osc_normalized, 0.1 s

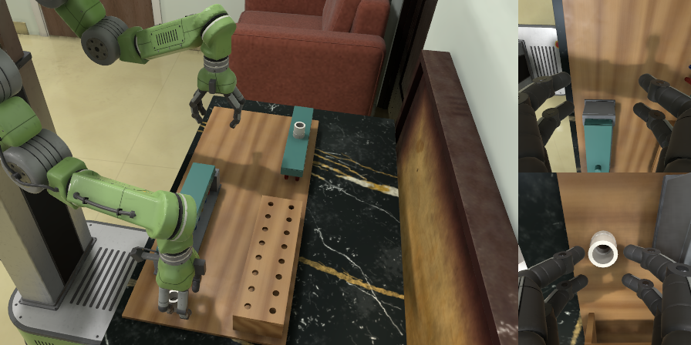R 451 -312 758, 0 0 -100, 0 100 0, 41, tips 18 -28 147, 18 28 147, -18 28 147, -18 -28 147. L 411 152 873, 0 0 -100, 100 0 0, 72, tips 18 44 147, 18 -44 146, -18 -44 146, -18 43 146. Base. Camera 668 -792 1597, -11 72 -69, 98 18 4

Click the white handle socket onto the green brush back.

[0.000, -0.001, -0.010, 0.000, 0.000, 0.000, 0.36, 0.000, 0.000, 0.000, 0.000, 0.000, 0.000, 0.000, 0.000, 0.000, 0.000, 0.000, 0.000, 0.000, 0.000, 0.000, 0.000, 0.000, 0.000, -0.13, 0.000, 0.000, 0.000, 0.000, 0.000, 0.000, 0.000, 0.000, 0.000, 0.000, 0.000, 0.000, 0.000, 0.000, 0.000]
